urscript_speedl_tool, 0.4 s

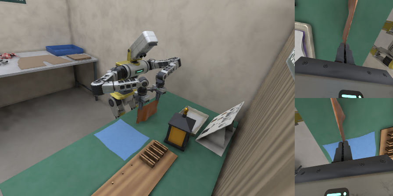R 25 609 896, 1 100 0, 76 0 -65, 2. L 161 609 1052, 0 100 -1, -75 1 66, 3. Base. Camera 1596, 6 50 86, 99 -13 0

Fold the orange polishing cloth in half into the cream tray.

speedl(in_tool([0.095, 0.038, -0.073, 0.00, 0.00, -0.03]), a=5) # right
rq_move(246) # right
speedl(in_tool([-0.095, -0.033, -0.072, -0.02, 0.00, -0.02]), a=5) # left
rq_move(243) # left
set_base([0.000, 0.000, 0.000])
